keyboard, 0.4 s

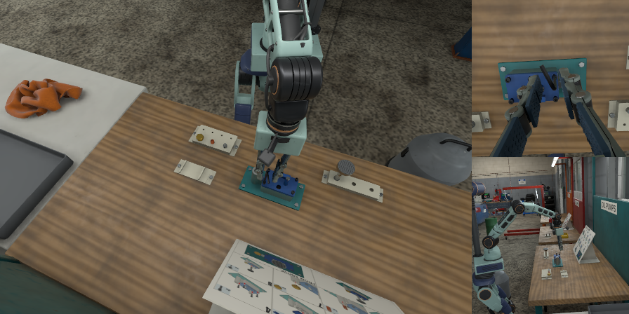R 87 528 273, -3 100 -9, -99 -1 17, 26. Base. Camera 681, 1 85 52, 100 -1 0

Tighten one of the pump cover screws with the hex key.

> r4 s5 i14 q12 l4 x5
